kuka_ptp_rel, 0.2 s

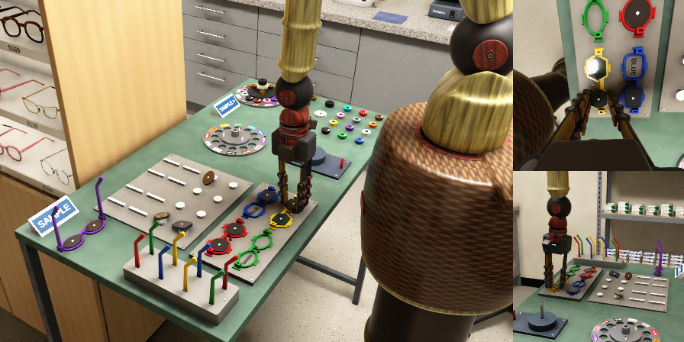R joints 12 19 47 112 8 6 -84, 355 -62 27, -7 3 -100, 90 -42 -7, 35. Torso joints 414. Base. Camera 378 920 754, 6 -83 -55, -100 -9 3

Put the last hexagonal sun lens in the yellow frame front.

PTP_REL {A1 0.03, A2 0.06, A3 -0.05, A4 -0.08, A5 -0.03, A6 0.07, A7 0.00}
GRIP(30.0)
